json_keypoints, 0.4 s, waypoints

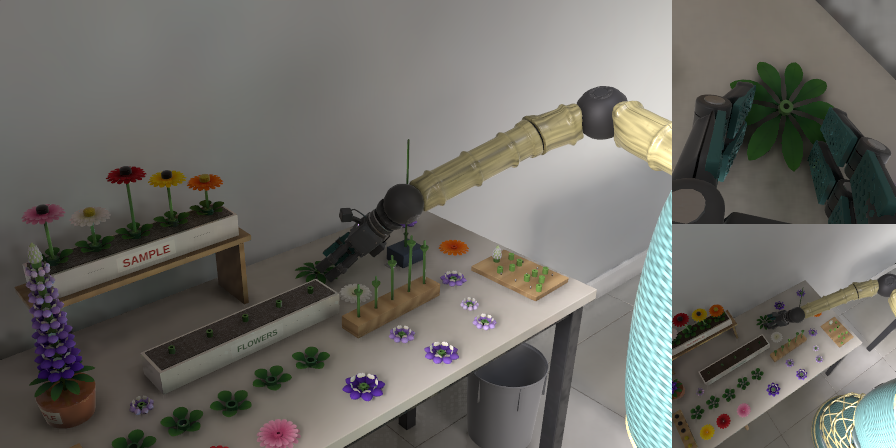R 829 273 31, 50 50 -71, 71 -71 0, 56. Camera -431 1015 863, 77 -46 -45, -52 -85 -2
{"arm": {"points": [769.5, 213.1, 116.5, 802.5, 299.8, 31.5, 856.2, 246.0, 31.4]}}

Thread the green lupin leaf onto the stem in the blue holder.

{"arm": {"points": [769.8, 212.8, 116.1, 807.8, 294.5, 31.1, 851.6, 250.6, 31.1]}}
